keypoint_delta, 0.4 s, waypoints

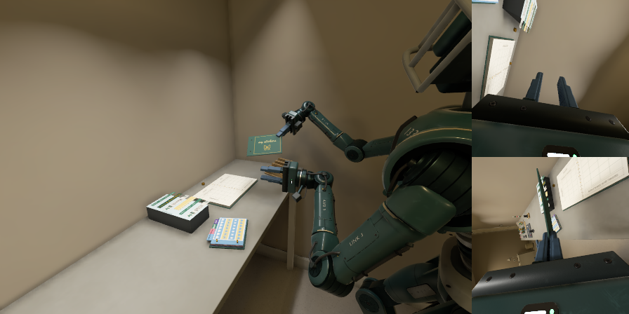R 194 231 989, -74 51 -44, 25 81 53, 2. L 92 319 750, -93 -5 37, -3 -98 -20, 30. Base. Camera 510, -2 31 95, 100 5 0

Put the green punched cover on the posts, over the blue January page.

R445515460515437449506435435 L523446460572482597567483591 B500500500
